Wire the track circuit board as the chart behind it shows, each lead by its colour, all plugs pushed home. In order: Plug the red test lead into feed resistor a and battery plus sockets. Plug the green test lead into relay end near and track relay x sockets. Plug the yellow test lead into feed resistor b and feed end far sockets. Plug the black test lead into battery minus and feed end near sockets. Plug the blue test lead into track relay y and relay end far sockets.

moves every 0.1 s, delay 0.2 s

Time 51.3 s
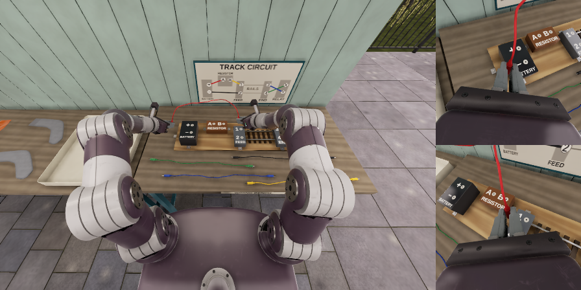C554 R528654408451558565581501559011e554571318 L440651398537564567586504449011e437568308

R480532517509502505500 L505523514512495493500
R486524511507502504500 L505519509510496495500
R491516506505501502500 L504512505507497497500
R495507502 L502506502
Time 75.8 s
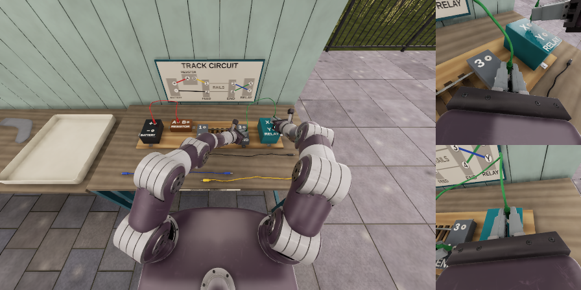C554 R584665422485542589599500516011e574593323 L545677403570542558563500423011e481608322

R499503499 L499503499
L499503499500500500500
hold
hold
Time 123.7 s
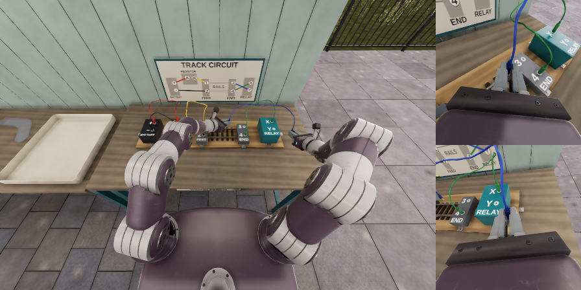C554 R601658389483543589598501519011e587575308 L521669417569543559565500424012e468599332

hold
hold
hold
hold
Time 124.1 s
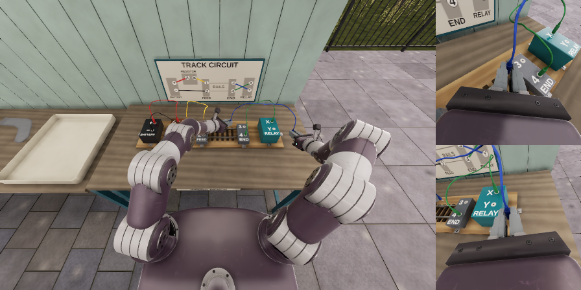C554 R601659390484542589598500518011e588575309 L522669418569542559565500424012e469600332

hold
R498498499 L498499498
R497498499 L497499498
R497498499 L497499499
hold
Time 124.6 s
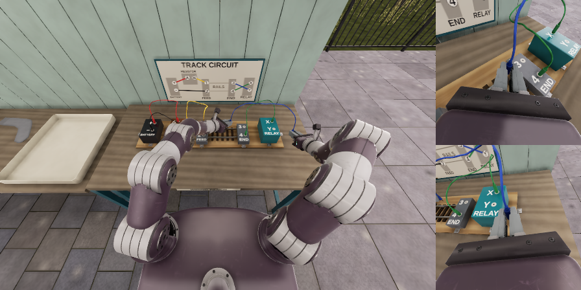C554 R601659390484542589598500518011e588575309 L521669417569542559565500424012e469600332

hold
R495499503 L504499500
R491500508 L511500500
R485500515 L520501501
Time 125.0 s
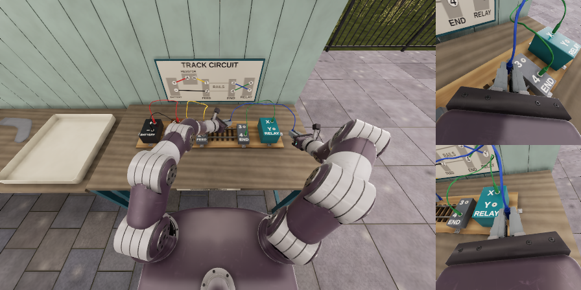C554 R600659390484542589598500518011e587575309 L522669418569542559565500424012e469600332

R481500520 L527502503
R477501523 L532502504
R476502524 L532502503
R478502521 L529502502
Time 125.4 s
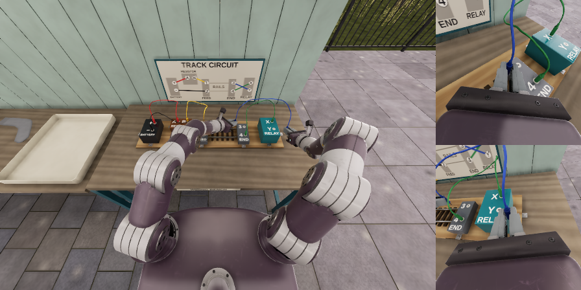C554 R593659398484543589598500518011e582576314 L533671419569543559565500424012e475604333

R482502517 L524503502
R487504511 L516504501
R491505507 L509505500
R495504503 L505504499
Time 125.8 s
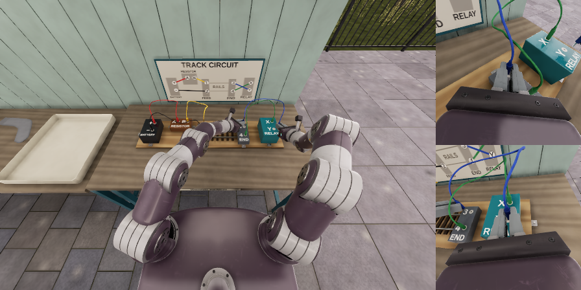C554 R586661406484543589598500518011e578579319 L543673420569543559565500424012e481610333

R497502501 L503502499
hold
hold
hold
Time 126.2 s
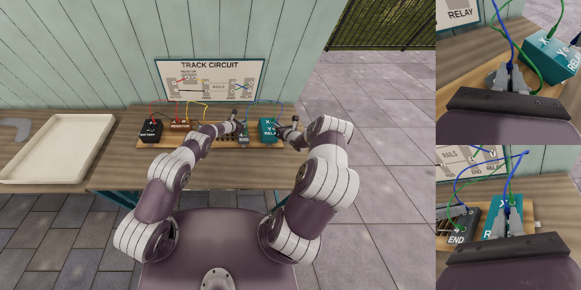C554 R584663407484543589598500518011e577581320 L545674421569543559565500424012e482612333

hold
R499499499 L499499498
R499500499 L499500498
R499502499 L500502498
R499503498 L499503499
R499503498 L499504499
R499503499 L499503499
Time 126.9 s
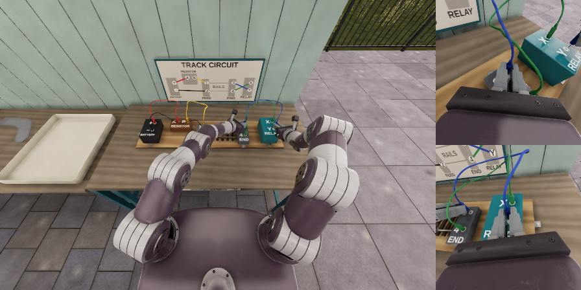C554 R585663407484543589598500518011e577581320 L545675420569543559565500424012e482612333

R499503499 L499503498
R499503499 L498503498
hold
hold
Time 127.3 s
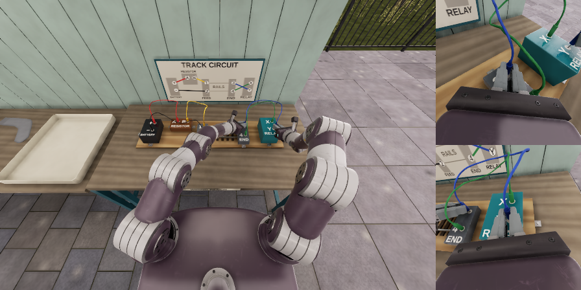C554 R585665407484542589598500518011e578583321 L545676421569542559565500424012e482615333

hold
R499505498 L499506499
R499508498 L499509498
R499511499 L498511498
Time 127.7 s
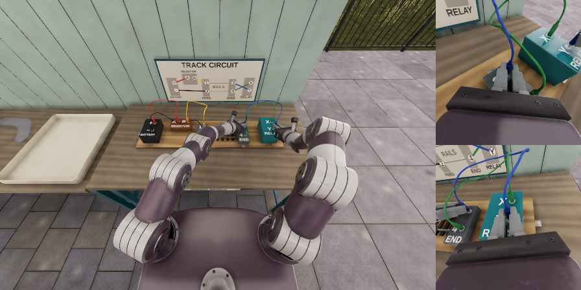C554 R585665408483542589598500518011e578583321 L545677421569542559565500424012e482615333

R499512499 L498512498
R499515499 L499516499
R499517499 L499517499
R499516499 L499515499
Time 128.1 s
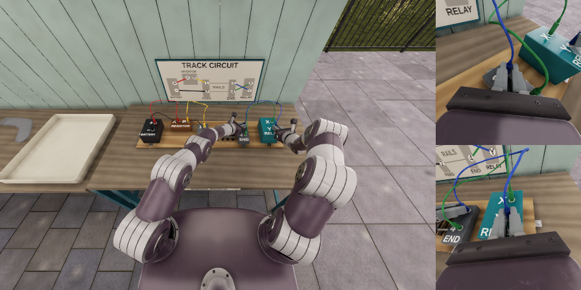C553 R585667409484540590598500518011e579586323 L546679422570540560565501424012e482618335

hold
hold
R499508499 L499509499
R499504499 L499505499
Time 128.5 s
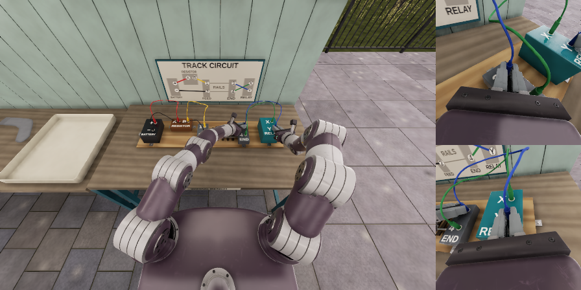C553 R585668409484539590598499518011e579587324 L546679423570539560565501424012e483620335

R499500499 L499501499
R499498499 L499498499
R499497499 L499497499
hold
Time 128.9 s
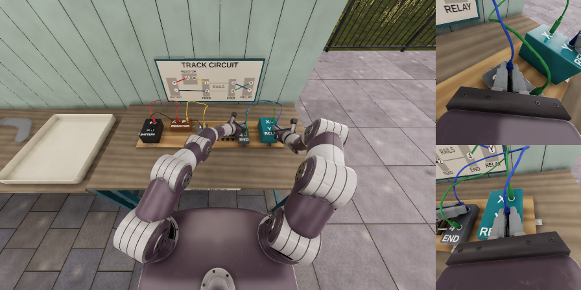C554 R585668408483542589598500518011e578585321 L545679421569542559565500424012e482617333

hold
R499497498500500499518 L499497498500500499518
hold
hold
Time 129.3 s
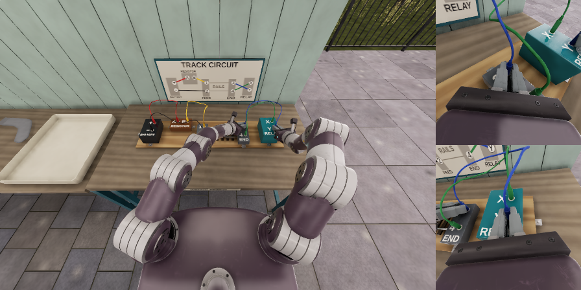C554 R584667407484543589598500518026e578584321 L545678420569542559565500424029e482616333

hold
hold
hold
R499498498 L497498498
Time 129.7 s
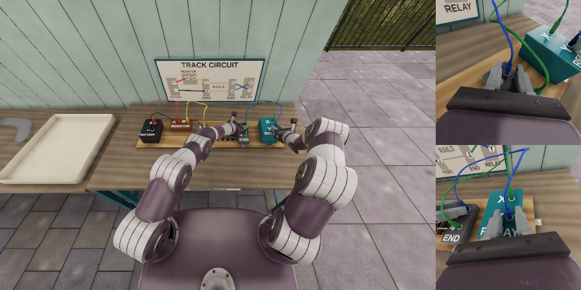C554 R585667407484543589598500518029e578584321 L545678420569542559565500424030e482616333

R500496495 L495496496
R501493491 L492492493
R502488488 L489488490
R504481487 L486481486
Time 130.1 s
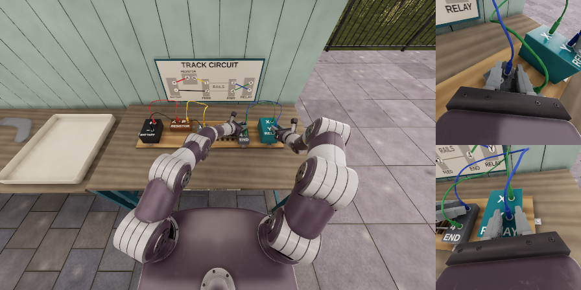C554 R585666406484543589598500518029e578583320 L544677419569542559565500424030e481614332

R508473487 L484473483
R511466490 L482465482
R514460494 L481460481
R515459498 L482459482
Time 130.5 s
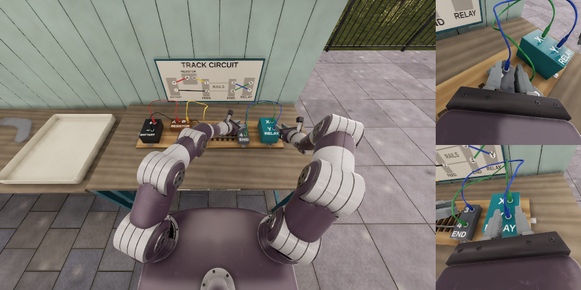C554 R588656401484543589598500518029e579574314 L537667413569542559565500424030e477600328

R514462499 L485463484
R511470499 L488470488
R507478499 L492479491
R504487499 L495487495
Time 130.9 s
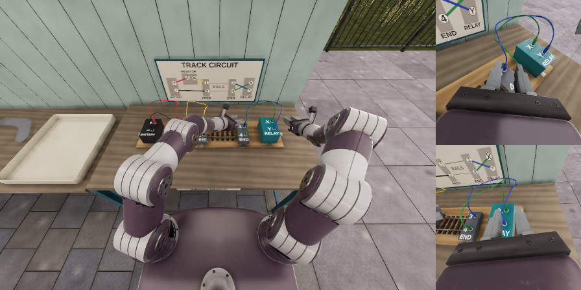C554 R594641401484543589598500518029e579565309 L531652407569542559565500424030e473584322

hold
R499498500
hold
L499499498
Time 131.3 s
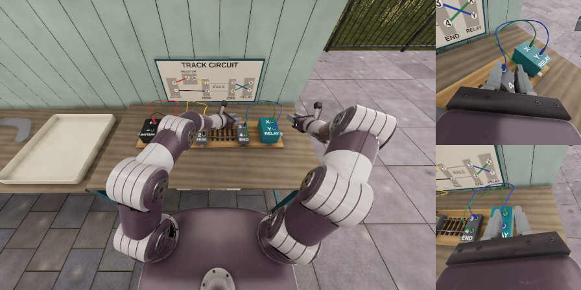C554 R596638401484543589598500518029e579563308 L530649406569542559565500424030e472581321

hold
hold
R499499499500500500540 L499499499501500500540
R499499499500500500540 L499499499501500500540
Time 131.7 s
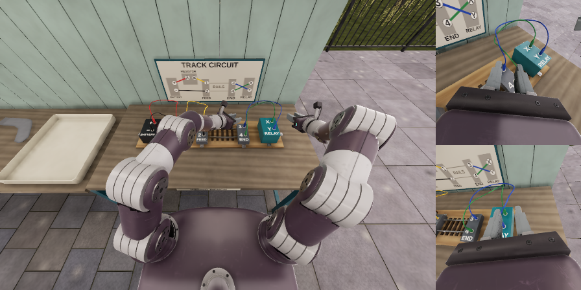C554 R596638401484543589598500518029e579563308 L530649406569542559565500424030e472581321

R499499499500500500540 L499499499500500500540
R499498499500500500524 L499499499500500500540
L499499499500500500540
L499499499500500500540
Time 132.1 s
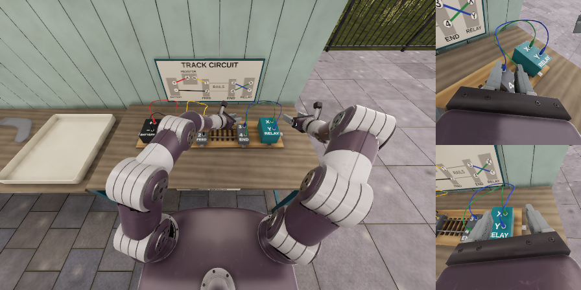C554 R596638401484543589598500518093e579563308 L530649406569542559565500424030e472581321

L499499499500500500540
L499499499500500500524
hold
hold
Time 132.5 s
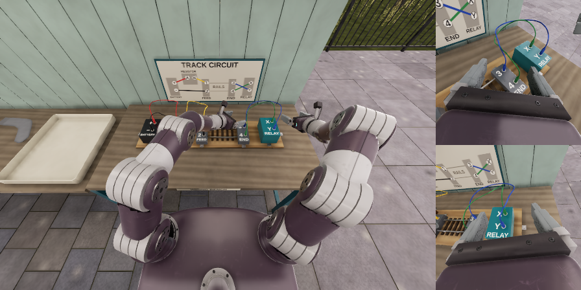C554 R596638401484543589598500518093e579563308 L530649406569542559565500424094e472581321

hold
hold
hold
hold
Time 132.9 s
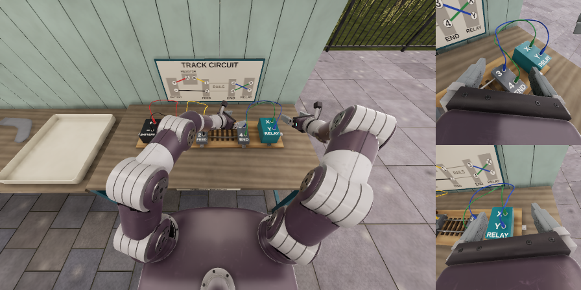C554 R596638401484543589598500518093e579563308 L530649406569542559565500424094e472581321

hold
hold
hold
hold
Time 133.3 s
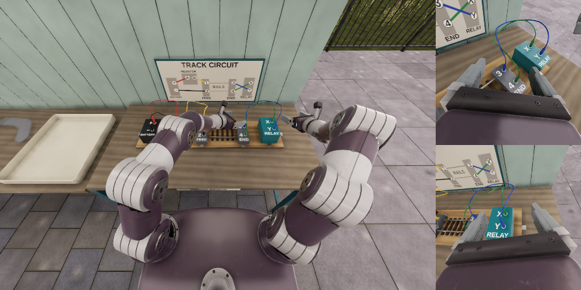C554 R596638401484543589598500518093e579563308 L530649406569542559565500424094e472581321

done
